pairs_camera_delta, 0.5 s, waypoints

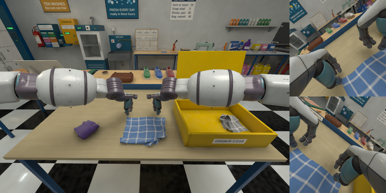R 84 91 719, 1 85 53, -11 -53 84, 15, tips 22 40 153, 33 76 155, 9 76 155. L -109 95 719, 0 85 52, -10 52 -85, 15, tips 21 -40 154, 34 -75 155, 9 -76 155. Base. Head 0 32. Camera 519, 0 -85 -52

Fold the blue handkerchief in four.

R: position x=+24 y=+49 z=+7 rotation rx=-0.3 ry=+0.6 rz=+0.4 grip=+1 thumb thumb_x=+0 thumb_y=+0 thumb_z=+0 index index_x=+0 index_y=+0 index_z=+0 middle middle_x=+0 middle_y=+1 middle_z=+0 | L: position x=+18 y=+46 z=+9 rotation rx=-0.1 ry=-0.7 rz=-0.4 grip=-1 thumb thumb_x=+0 thumb_y=+0 thumb_z=+0 index index_x=+0 index_y=+0 index_z=+0 middle middle_x=+0 middle_y=+0 middle_z=+0 | base forward=+0 left=+0 turn_left=+0.0 | head pan=-0.1 tilt=+0.0
